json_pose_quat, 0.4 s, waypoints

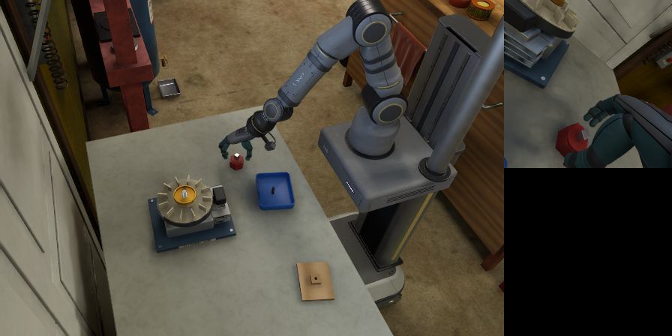R 445 -98 41, 0 0 -100, 89 -45 0, 52, tips 13 7 105, 18 71 105, 4 71 105. Base. Camera 747 733 1011, -26 -60 -76, -94 34 4
{"arm": {"position": [0.445, -0.098, 0.041], "rotation": [0.001, 0.851, 0.525, -0.001], "gripper": 0.052, "thumb": [0.013, 0.007, 0.105], "index": [0.018, 0.071, 0.105], "middle": [0.004, 0.071, 0.105]}, "base": [0.000, 0.000, 0.000]}

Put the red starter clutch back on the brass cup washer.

{"arm": {"position": [0.445, -0.097, 0.020], "rotation": [0.002, 0.851, 0.526, 0.002], "gripper": 0.028, "thumb": [0.013, 0.020, 0.105], "index": [0.018, 0.059, 0.105], "middle": [0.004, 0.059, 0.105]}}
